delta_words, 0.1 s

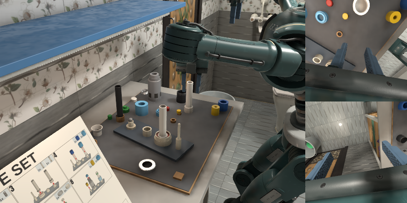R 372 236 1282, 0 100 0, -45 0 -89, 110. L 137 426 932, -1 100 -1, 98 0 -22, 39. Base. Camera 1427, -1 46 89, 100 1 0

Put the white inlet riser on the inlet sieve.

R right 0 tipaway 0 L right 7 up 9 away 49 ccw 16 B500500500
